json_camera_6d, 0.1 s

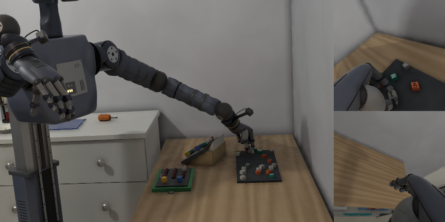R -267 4 1205, 7 98 21, 85 5 -53, 96, tips 15 -12 123, 21 106 124, 4 106 125, -13 107 122, -28 104 102. L 354 163 2191, 28 96 6, -54 21 -81, 5, tips 15 -32 124, 16 -60 125, 7 -44 72, -10 -41 64, -22 -39 57. Base. Camera 675, -7 -98 -21
{"right": {"position": [-0.267, 0.004, 1.205], "rotation": [0.523, -0.214, 0.825, 0.849, 0.049, -0.525], "gripper": 0.096, "thumb": [0.015, -0.012, 0.123], "index": [0.021, 0.106, 0.124], "middle": [0.004, 0.106, 0.125], "ring": [-0.013, 0.107, 0.122], "little": [-0.028, 0.104, 0.102]}, "left": {"position": [0.354, 0.163, 2.191], "rotation": [0.792, -0.198, -0.578, -0.541, 0.213, -0.814], "gripper": 0.005, "thumb": [0.015, -0.032, 0.124], "index": [0.016, -0.060, 0.125], "middle": [0.007, -0.044, 0.072], "ring": [-0.010, -0.041, 0.064], "little": [-0.022, -0.039, 0.057]}, "base": [0.000, 0.000, 0.000]}

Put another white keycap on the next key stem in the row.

{"right": {"position": [-0.268, 0.004, 1.205], "rotation": [0.523, -0.214, 0.825, 0.849, 0.048, -0.526], "gripper": 0.096, "thumb": [0.015, -0.012, 0.123], "index": [0.021, 0.106, 0.124], "middle": [0.004, 0.106, 0.125], "ring": [-0.013, 0.107, 0.122], "little": [-0.028, 0.104, 0.102]}, "left": {"position": [0.342, 0.141, 2.173], "rotation": [0.681, -0.161, -0.715, -0.687, 0.199, -0.699], "gripper": 0.000, "thumb": [0.015, -0.036, 0.123], "index": [0.016, -0.056, 0.124], "middle": [0.007, -0.044, 0.071], "ring": [-0.010, -0.041, 0.063], "little": [-0.021, -0.039, 0.057]}, "base": [0.000, 0.000, 0.000]}
